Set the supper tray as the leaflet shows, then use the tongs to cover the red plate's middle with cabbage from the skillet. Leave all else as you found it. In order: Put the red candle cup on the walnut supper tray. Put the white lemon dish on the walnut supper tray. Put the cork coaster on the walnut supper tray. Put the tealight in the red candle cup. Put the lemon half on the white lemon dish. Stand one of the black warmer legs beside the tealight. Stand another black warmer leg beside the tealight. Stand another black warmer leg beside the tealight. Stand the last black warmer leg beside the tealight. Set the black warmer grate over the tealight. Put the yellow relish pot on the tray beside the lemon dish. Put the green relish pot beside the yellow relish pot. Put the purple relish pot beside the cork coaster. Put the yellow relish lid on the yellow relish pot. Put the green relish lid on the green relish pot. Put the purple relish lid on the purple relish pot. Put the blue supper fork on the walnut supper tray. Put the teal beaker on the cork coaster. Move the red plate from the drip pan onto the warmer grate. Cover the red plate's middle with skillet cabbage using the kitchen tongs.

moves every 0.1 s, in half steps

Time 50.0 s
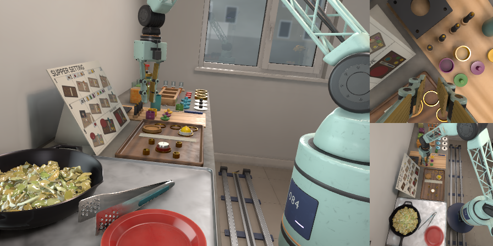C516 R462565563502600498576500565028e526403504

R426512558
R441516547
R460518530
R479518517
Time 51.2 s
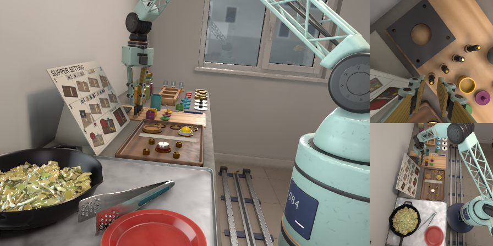C516 R448573574500600500576500565028e517416511

R500542500
R500530500
R500514500
hold
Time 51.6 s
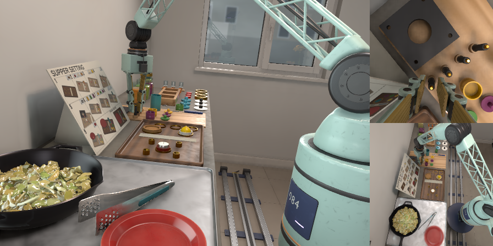C516 R448580574500600500576500565028e515420513

hold
R500500500500500500481
hold
hold
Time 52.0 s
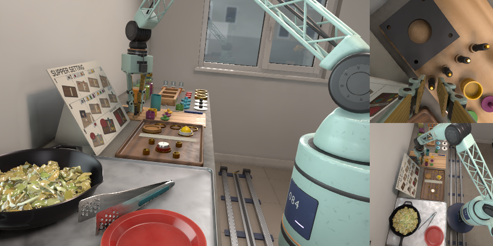C516 R448580574500600500576500565026e515420513

hold
hold
hold
R500498500
R500488500500500500495
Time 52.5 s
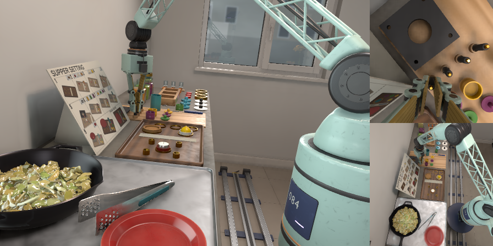C516 R448580574500600500576500565012e515420513

R501476498500500500504
R504462488
R508456471
R514462441
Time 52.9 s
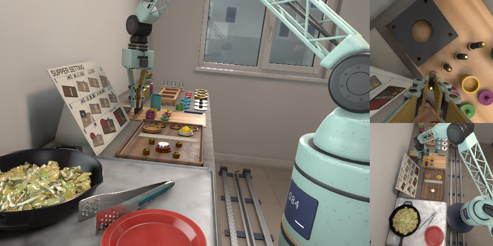C516 R449573571500600500576500565012e517414509

R520474414
R526488396
R527492390
R528496388
